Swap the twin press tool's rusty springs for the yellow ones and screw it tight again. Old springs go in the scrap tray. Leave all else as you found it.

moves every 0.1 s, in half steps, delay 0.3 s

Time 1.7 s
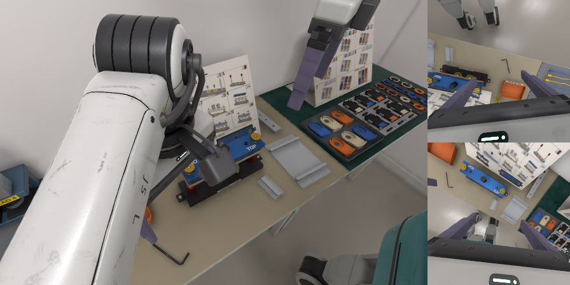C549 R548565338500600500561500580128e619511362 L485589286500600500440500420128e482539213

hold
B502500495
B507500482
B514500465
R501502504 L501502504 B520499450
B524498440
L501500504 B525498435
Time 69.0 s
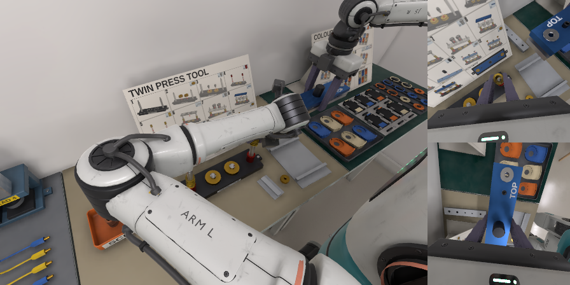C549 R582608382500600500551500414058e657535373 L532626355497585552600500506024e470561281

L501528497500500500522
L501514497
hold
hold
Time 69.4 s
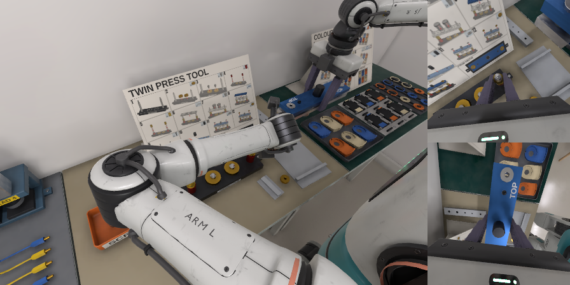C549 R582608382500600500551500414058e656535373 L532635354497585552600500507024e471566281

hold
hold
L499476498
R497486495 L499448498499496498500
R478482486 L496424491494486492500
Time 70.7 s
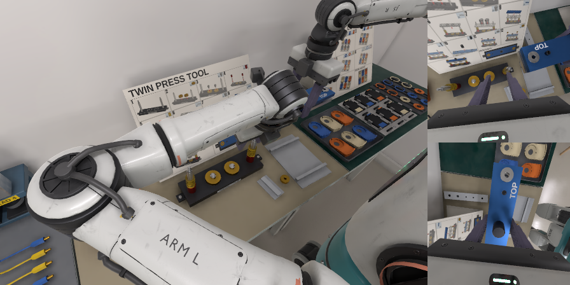C549 R559606368501600500551499414058e630531375 L521612337497593537588485545046e461554266

R402486441e400496467 L439554399479450487500
R402490441e401498458 L444562403479450490500
R403494440e405506453 L447568408477450491500
R405500442e409514448 L453576421478452493500
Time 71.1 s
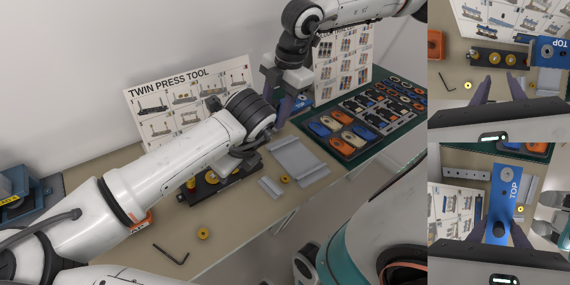C549 R537605355501600500551499414058e607530369 L507619315498598522563484576046e456557243

R412510449e414520445 L461580435481456496500
R436520463e437522458 L475568456487466499500
R465522480e464518476 L490548478490476500500
R488510496e487508492 L499522491
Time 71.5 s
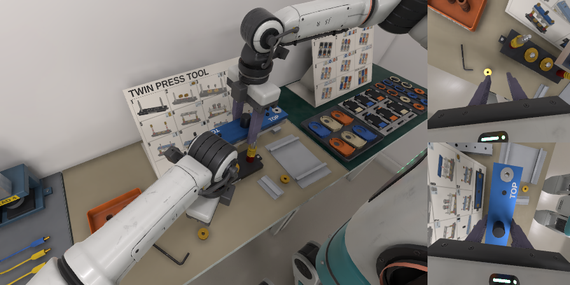C549 R516608342501600500551499414058e586534357 L496636296500600506530494595046e456562228

Re500498500 L501506497498498501500
R502484503
hold
hold
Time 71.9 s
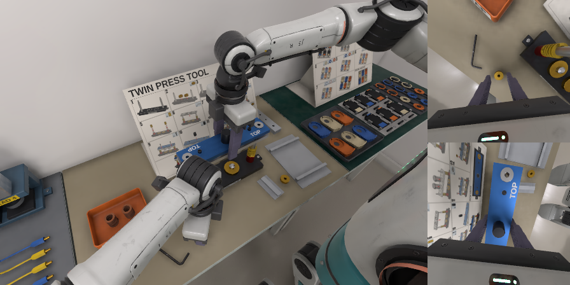C549 R508614338500600500551500414058e582537354 L493644292500600500516500599046e457564228

hold
R503488501 L503496501
R503488501
L503498501
hold
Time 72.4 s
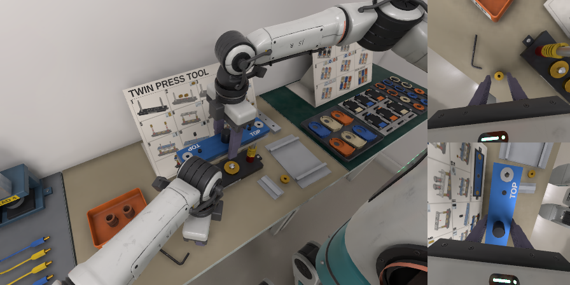C549 R509613338500600500551500414058e582537354 L493645292500600500516500599046e457564228

hold
hold
R502496499
R502508499
